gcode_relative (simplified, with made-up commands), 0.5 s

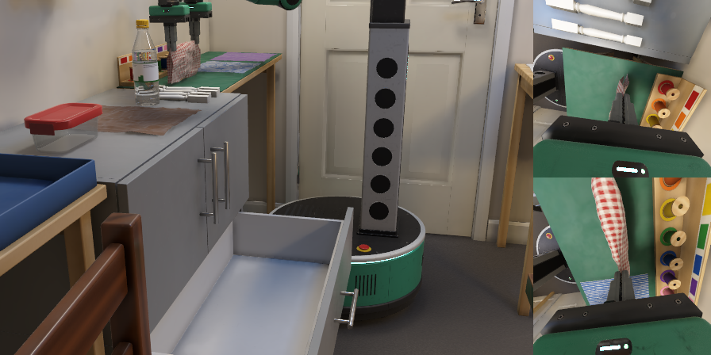R 507 88 916, 0 -1 -100, 100 0 0, 2. L 511 293 916, -2 0 -100, 100 0 -2, 2. Base. Camera -172 2040 1127, 21 -92 -32, -98 -22 0

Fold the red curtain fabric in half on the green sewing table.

T1 G91 G1 X-25.4 Y0.2 Z-20.9 A0.0 B0.0 C0.0 S0.0
T2 G91 G1 X-24.9 Y-0.2 Z-21.7 A0.0 B-0.4 C0.0 S0.0
